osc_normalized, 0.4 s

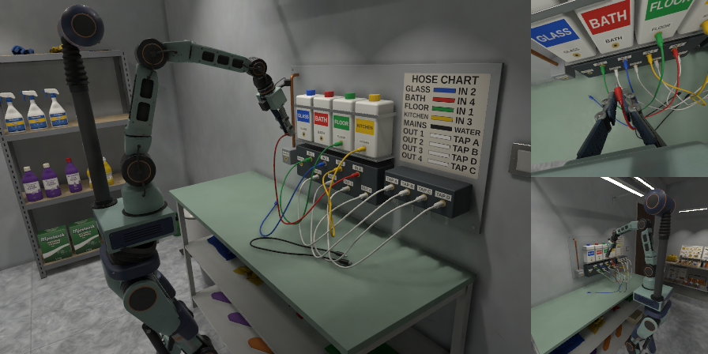R 604 -51 413, 48 3 -88, 5 -100 -1, 15. Base. Camera -203 -1215 700, 48 82 -32, 85 -53 -6

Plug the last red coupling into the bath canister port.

[0.461, -0.051, -0.096, 0.005, 0.004, -0.083, 0.89, 0.000, 0.000, 0.000]
